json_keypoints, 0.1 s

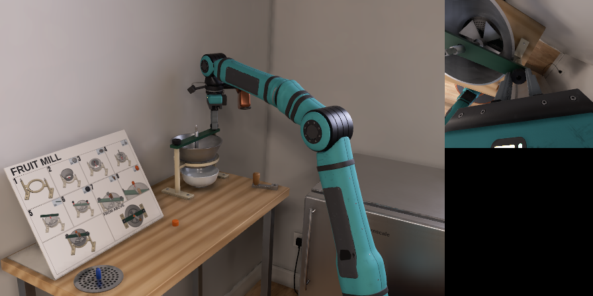R 604 -527 203, 0 0 -100, 26 -96 0, 28. Camera 319 1207 689, 14 -94 -31, -99 -15 1
{"arm": {"points": [603.9, -526.9, 322.6, 597.8, -503.8, 202.5, 610.4, -550.3, 202.6]}}

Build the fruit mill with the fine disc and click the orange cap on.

{"arm": {"points": [603.0, -527.5, 323.0, 603.9, -508.5, 203.0, 602.1, -546.8, 203.0]}}
